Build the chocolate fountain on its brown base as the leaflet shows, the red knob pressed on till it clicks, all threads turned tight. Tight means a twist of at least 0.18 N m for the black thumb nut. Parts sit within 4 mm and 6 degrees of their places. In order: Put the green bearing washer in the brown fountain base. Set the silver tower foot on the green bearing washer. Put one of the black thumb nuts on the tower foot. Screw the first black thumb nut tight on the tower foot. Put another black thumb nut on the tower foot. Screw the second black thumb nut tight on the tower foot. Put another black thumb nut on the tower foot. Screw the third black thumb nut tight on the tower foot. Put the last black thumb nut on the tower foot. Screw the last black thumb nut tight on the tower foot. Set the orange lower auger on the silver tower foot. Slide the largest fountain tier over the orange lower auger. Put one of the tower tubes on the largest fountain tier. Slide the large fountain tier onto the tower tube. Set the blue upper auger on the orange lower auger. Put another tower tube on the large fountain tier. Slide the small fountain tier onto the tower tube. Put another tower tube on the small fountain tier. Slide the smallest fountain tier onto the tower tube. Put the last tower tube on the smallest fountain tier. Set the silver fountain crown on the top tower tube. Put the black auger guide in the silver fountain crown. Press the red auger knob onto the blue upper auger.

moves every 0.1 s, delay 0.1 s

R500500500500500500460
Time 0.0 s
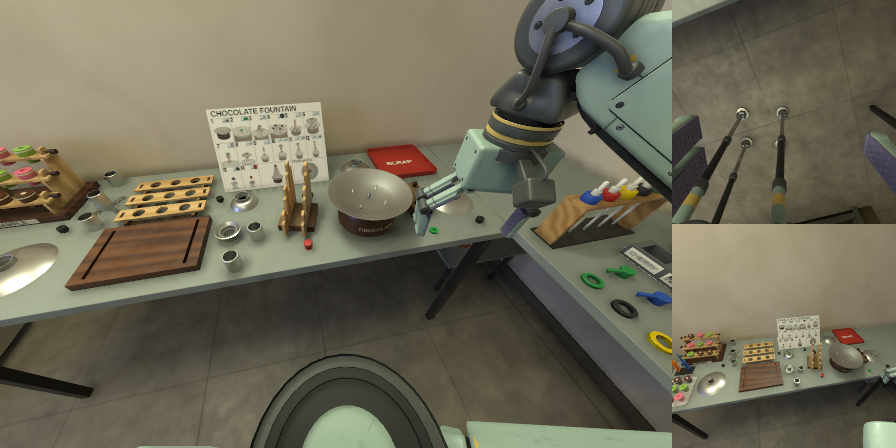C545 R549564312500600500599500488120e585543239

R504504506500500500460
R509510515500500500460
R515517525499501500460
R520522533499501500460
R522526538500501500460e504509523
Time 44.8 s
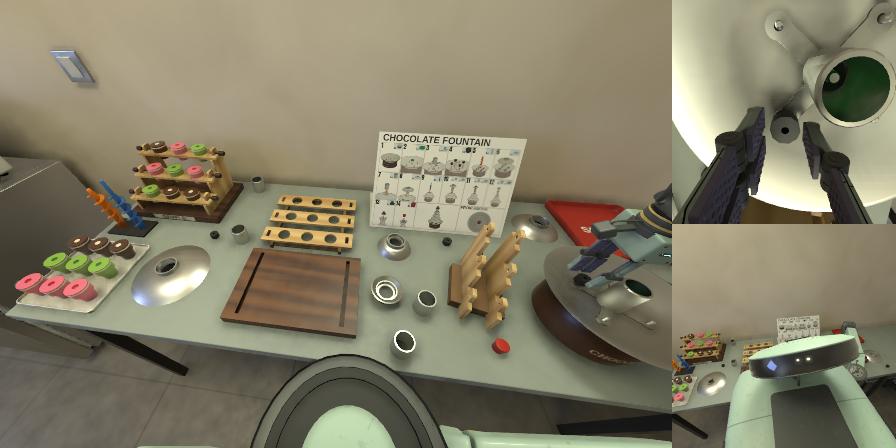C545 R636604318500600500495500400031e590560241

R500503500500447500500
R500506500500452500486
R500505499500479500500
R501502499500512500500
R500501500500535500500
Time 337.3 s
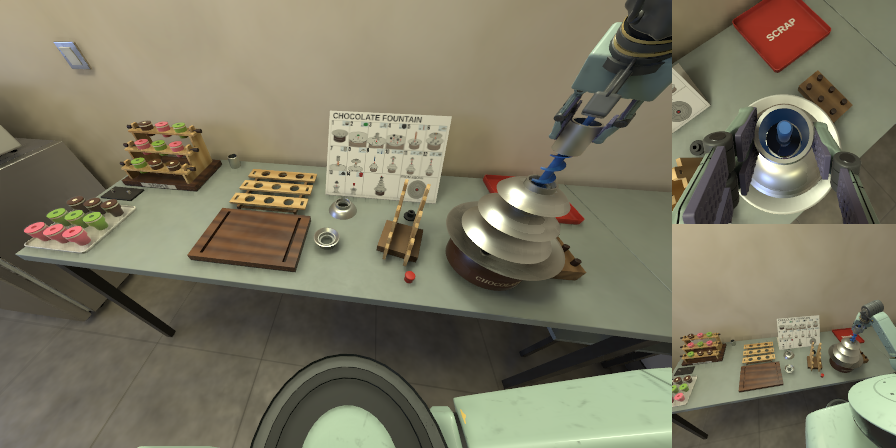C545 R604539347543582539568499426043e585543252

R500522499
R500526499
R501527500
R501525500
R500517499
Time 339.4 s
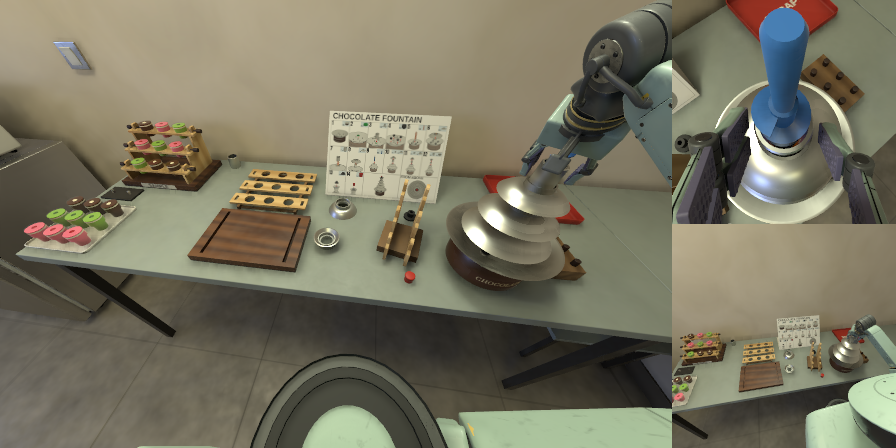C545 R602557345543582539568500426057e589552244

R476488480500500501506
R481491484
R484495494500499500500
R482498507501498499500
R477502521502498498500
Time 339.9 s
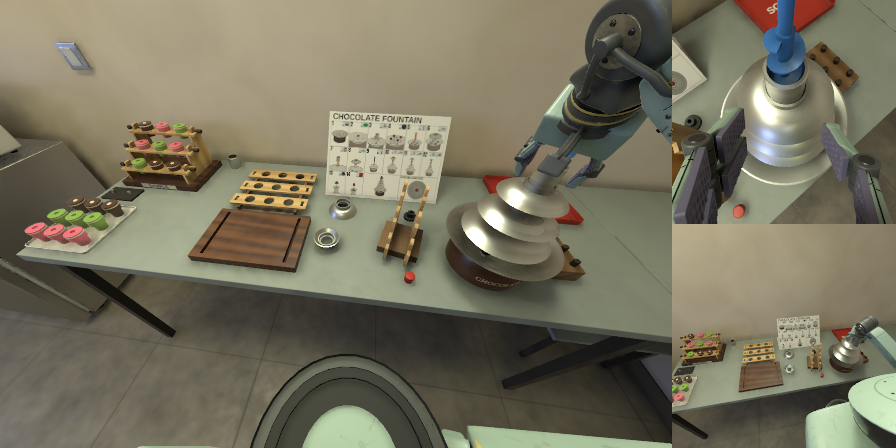C545 R591552336543581540568500427063e587548237

R472505532502498498500
R468507538502497498500
R467508541502497498500
R466509543502498499500
R466510544502498499500
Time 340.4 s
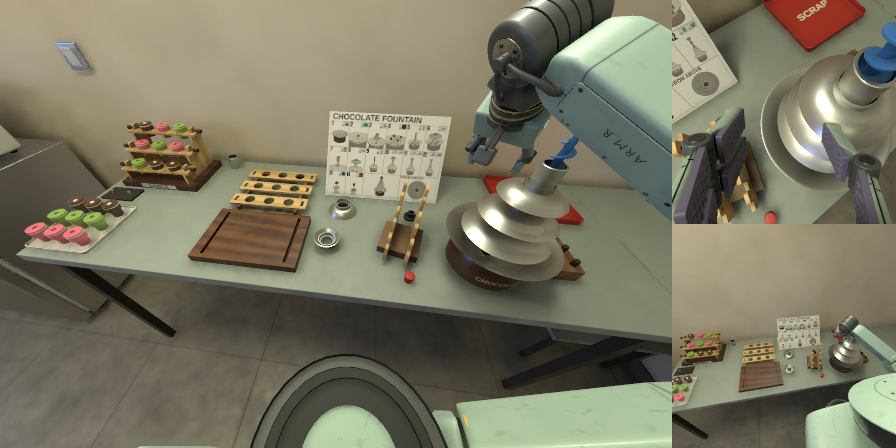C545 R576555353544578544571500430063e585543252

R466511543502498498500
R466511543e488496545
R467512542502499499500
R467515542502499499500
R468517541502500499500e482503544
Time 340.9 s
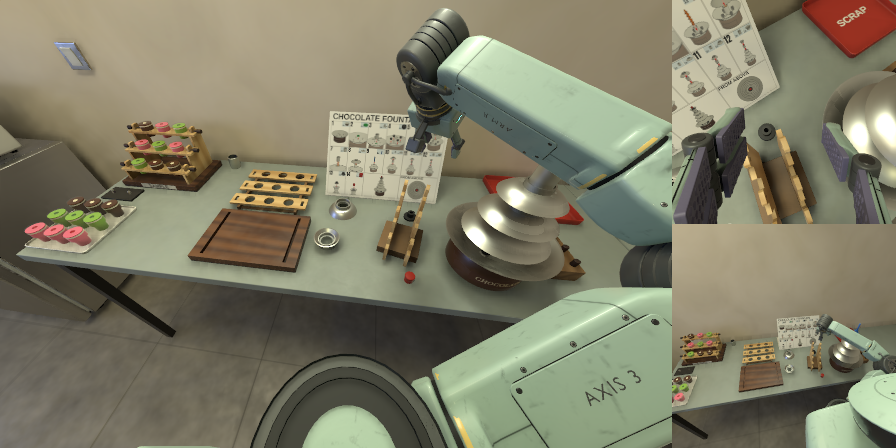C545 R557561377545576547573500431063e579539276

R469519539502501499500e483517548
R468525537501502500500e481520547
R467531535500502500500e478517543
R468534529500503500500
R469537522499503502500
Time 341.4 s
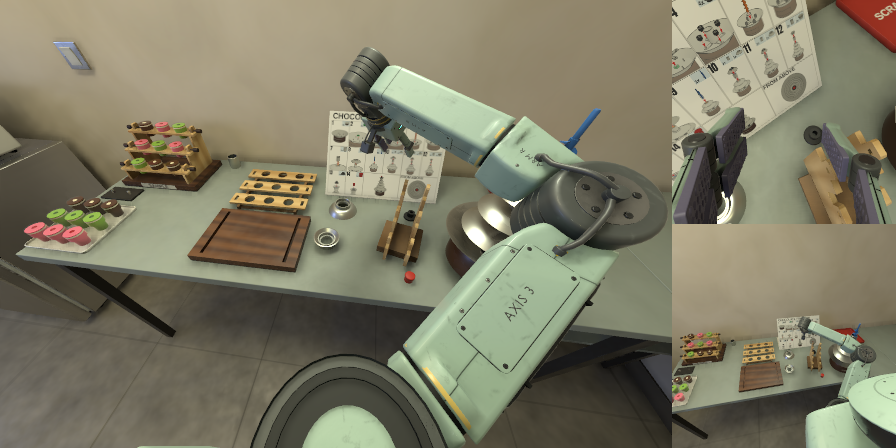C545 R539573397547575547571500429063e567545301

R468541515498501503500
R466544508497499504500e486513519
R466542502496497505500
R463541498495496506500
R463539495495495506500
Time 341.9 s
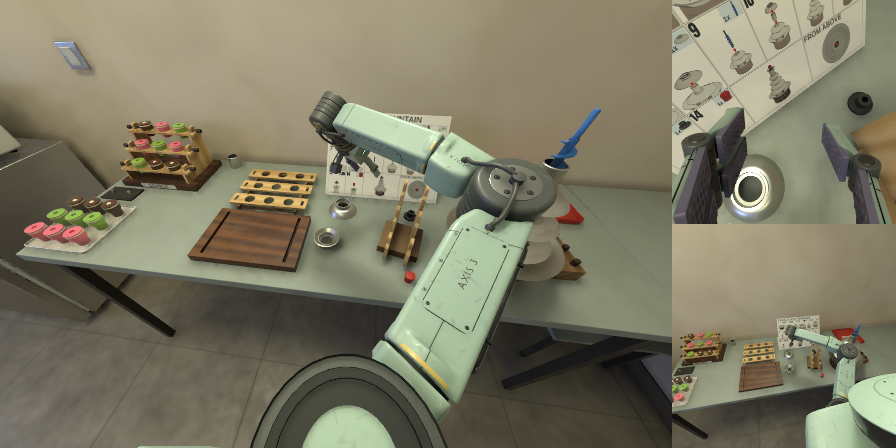C545 R521595405543580542570500429063e558553314

R464537494495494505500
R470530494496495504500
R477522495497497503500
R486514496498498502500
hold
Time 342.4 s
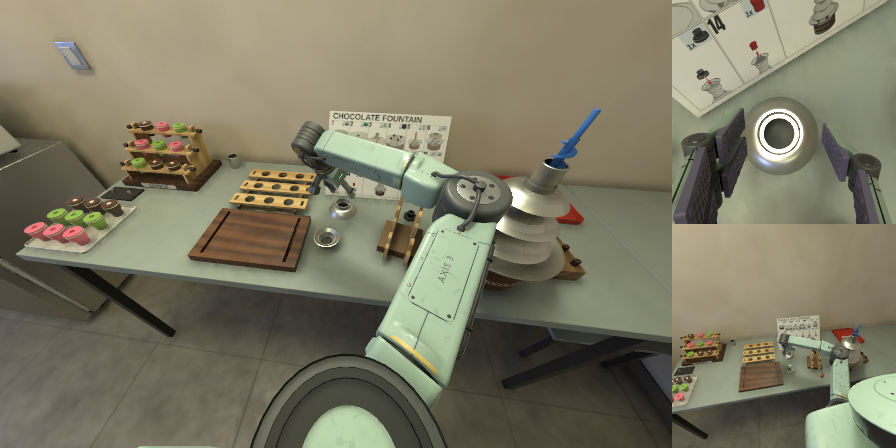C545 R504613402533586539576500435063e553561321

hold
hold
R502508503
R504516506
R505520507
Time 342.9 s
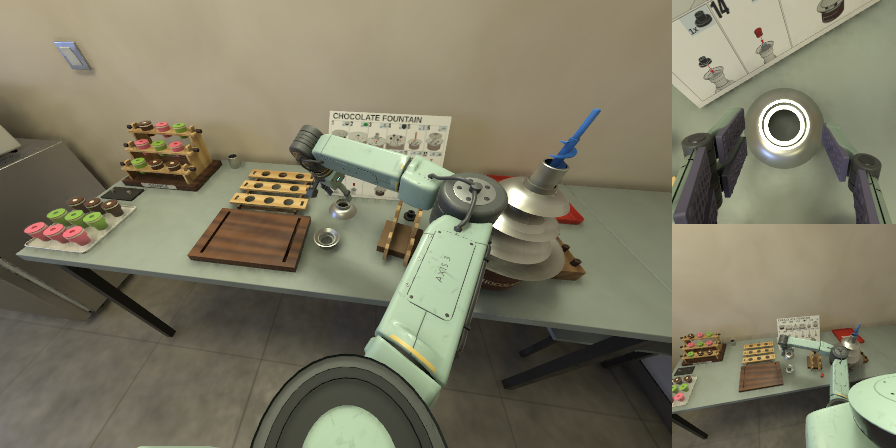C545 R502615401532586539576500435063e553563321

R506519506e501514502
R504515505
R503511504
R502505502
hold
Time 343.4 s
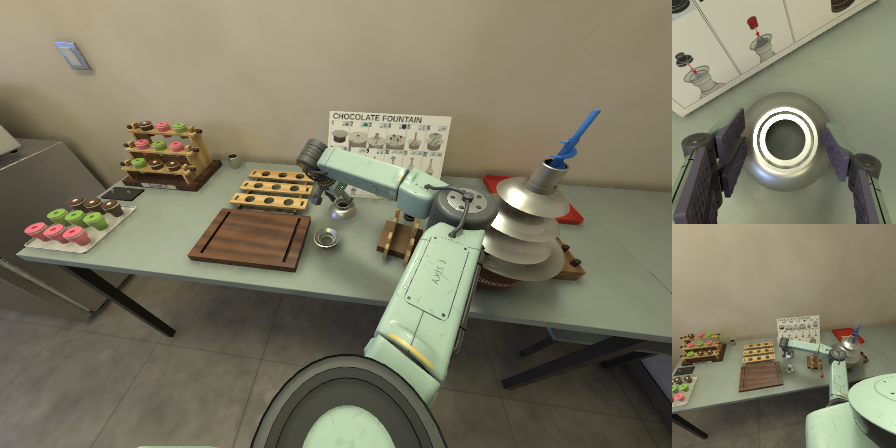C545 R505624405532587538576500435063e553568322

hold
R500500500500500500481
hold
hold
hold
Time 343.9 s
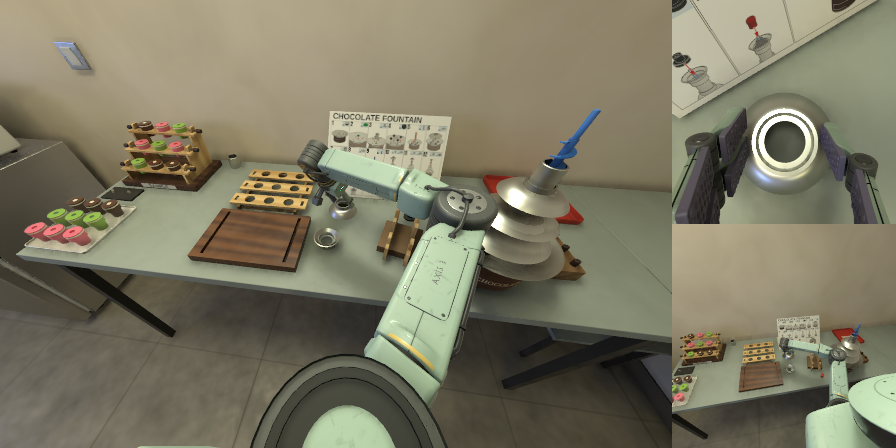C545 R505625405532586539576500435060e553568322

hold
hold
hold
hold
hold
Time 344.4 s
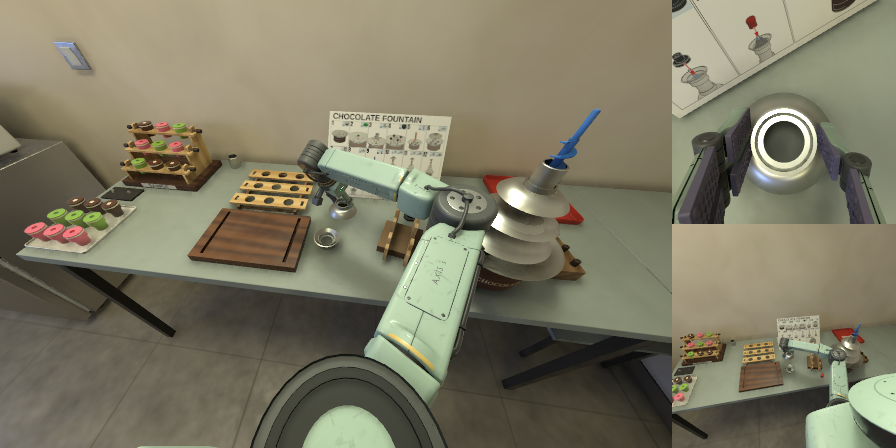C545 R505625405532586539576500435054e553568322

hold
R500489500
R500477500
R500464500500499500500
R501455500501498499500
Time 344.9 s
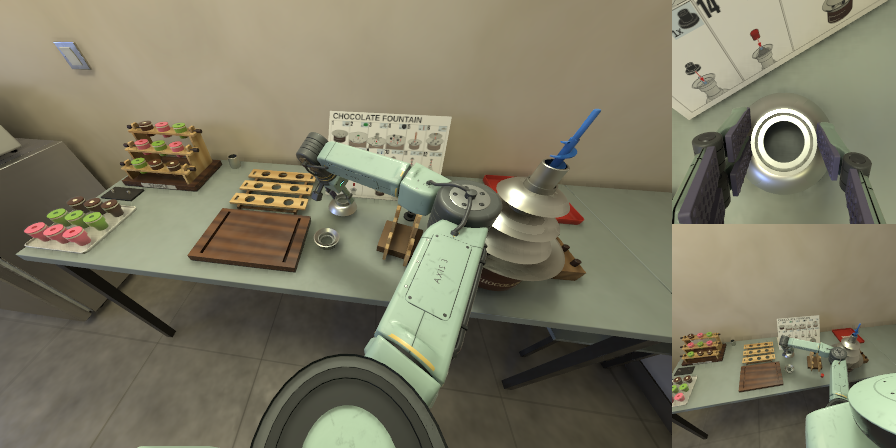C545 R505619405532587538577500436054e553566321

R502449500501496499500
R504447499501495499500
R507446499502495498500e503478490
R511446498502494498500
R516447496502494498500
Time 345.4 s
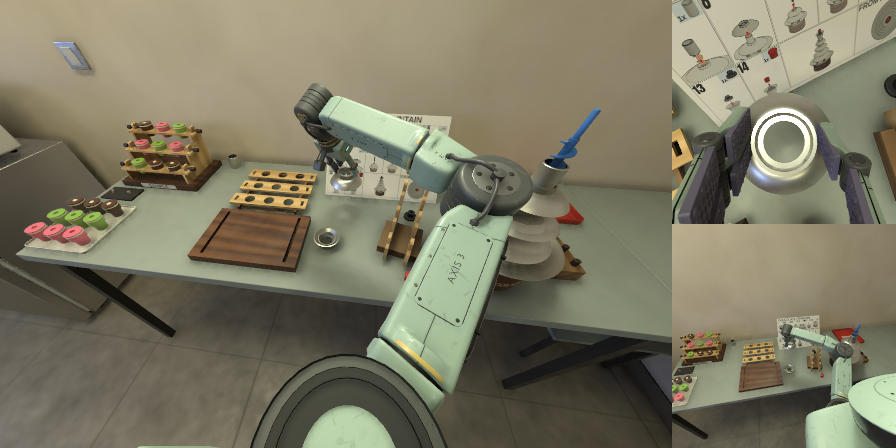C545 R507593405531585543581500441054e554553317

R520448494503495498500
R524451491503496498500
R527455487502497499500
R529458484502499499500
R532459482502501499500e513487478
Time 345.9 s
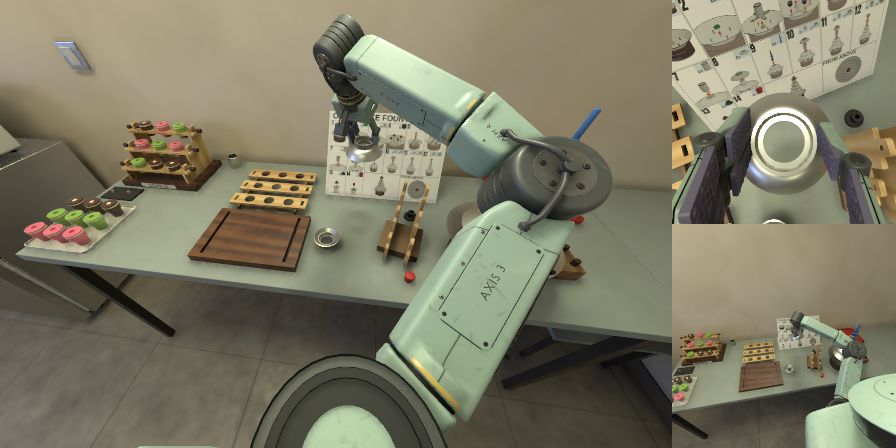C545 R518566400529582549586500449054e560541307

R533460480501502499500
R534461479501503499500
R534463478501504499500
R535464477501505499500
R535465477501505499500
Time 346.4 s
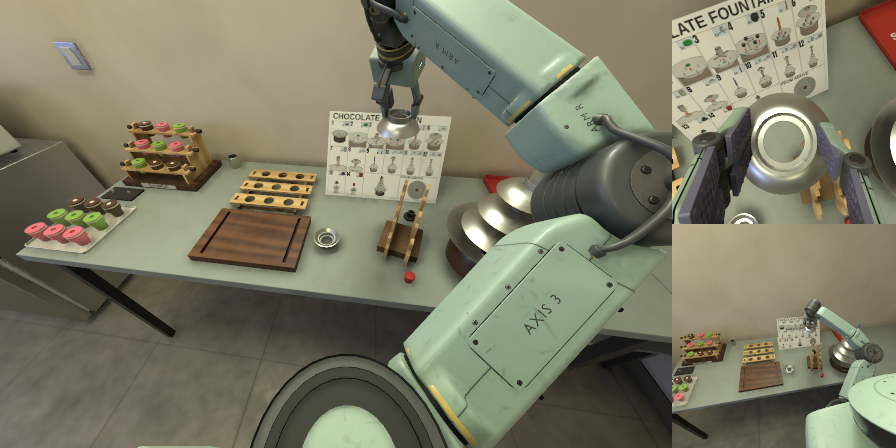C545 R538543388532580550584501445054e566534293

R536466476500505499500
R538469475500505499500
R539470474500505500500e505493480
R540472474500505500500
R542475474499506500500
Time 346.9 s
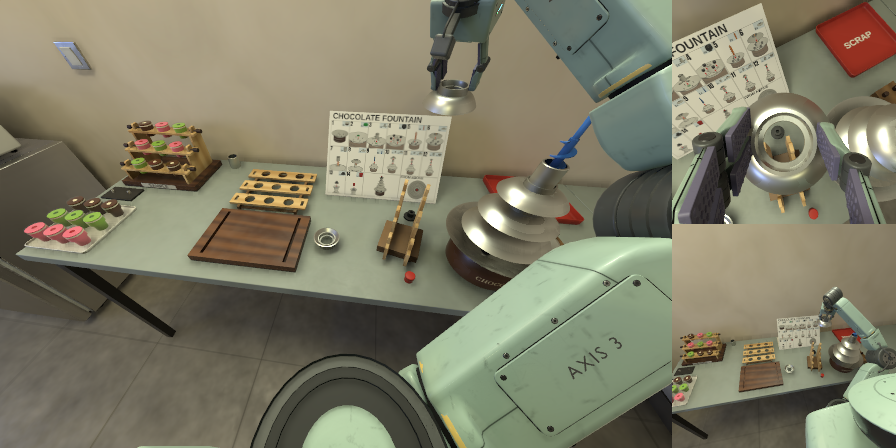C545 R559525375537580548579501438054e570528281

R542478474499505500500e505496482
R543482473499504500500e508503488
R546487474498504501500e508506490
R548491474498504502500e508508492
R548495474497504502500e507506490
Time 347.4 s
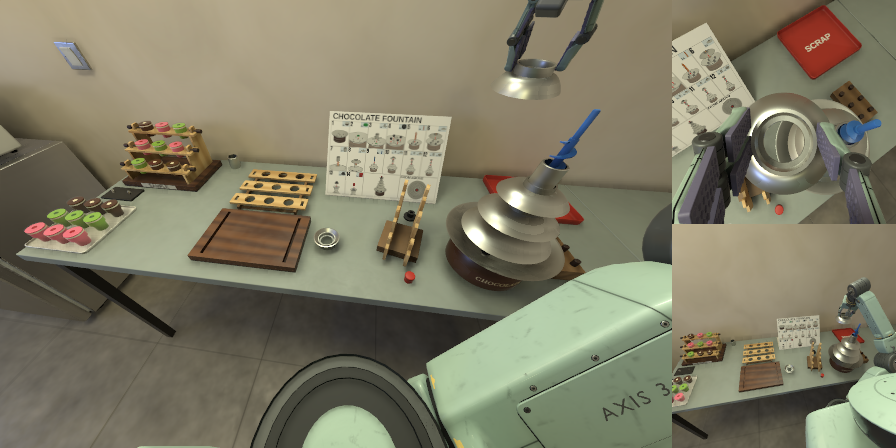C545 R581516362539581543574500433054e573528272

R545499476497503502500e506505491
R539503480497502502500e506507494
R532508484497501503500
R519512491498502502500
R508515496498504501500e504504492
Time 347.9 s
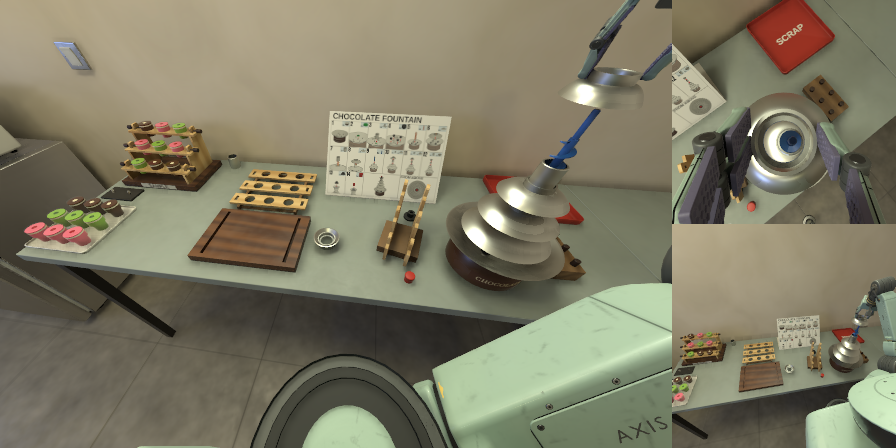C545 R603516350536586537571501430054e577532268

R502517499499508500500
R499519500500513500500
R499521500500515500500
R500520500500515500500
R500519500500512501500e502502497
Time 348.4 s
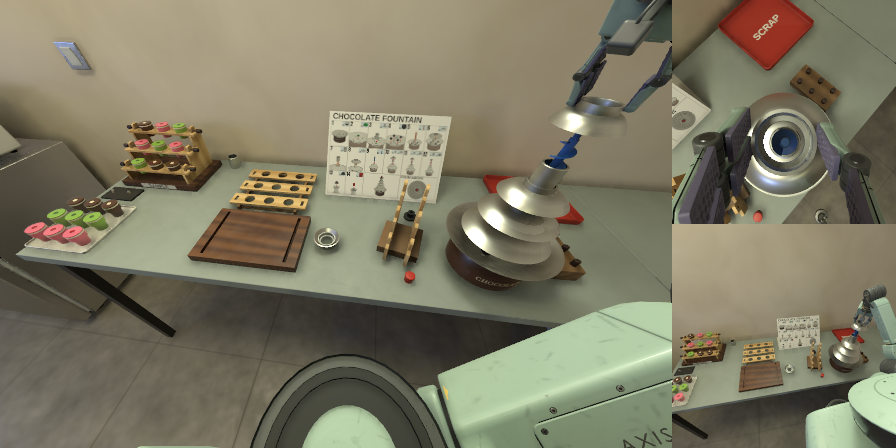C545 R605527349543586528555500416054e580535265

R500517500500509501500e500498493
R499509499e500498494
R499503499
R500500500
hold
